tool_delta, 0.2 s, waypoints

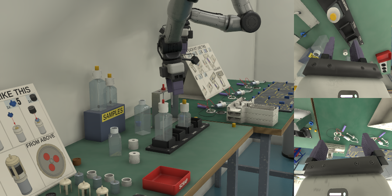R 167 197 1949, 0 100 0, 15 0 99, 94. L 99 294 1474, 10 99 3, 32 0 -95, 44. Base. Camera 479, 0 21 98, 100 2 0

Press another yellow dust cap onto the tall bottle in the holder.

R501501500 L540453517503507480500 B500500500
